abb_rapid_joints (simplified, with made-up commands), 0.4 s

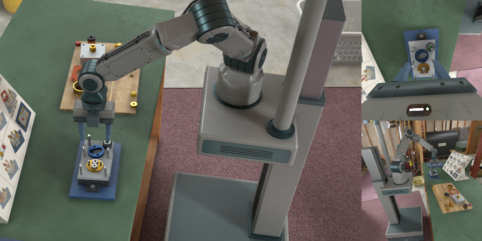R joints -71 43 -50 107 42 51 84, 468 278 124, 0 0 -100, -99 -10 0, 62. Torso joints 512. Base. Camera 194 1416 1286, 2 -73 -68, -99 -10 8
MoveAbsJ [-70.8,43.2,-49.9,106.5,42.4,50.9,84.2], v10, fine, tool0;
g_MoveTo 62.3;
Set_torso [511.5];
Set_base [0.0,0.0,0.0];

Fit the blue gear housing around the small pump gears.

MoveAbsJ [-70.5,43.4,-49.7,106.8,42.7,50.5,84.2], v10, fine, tool0;
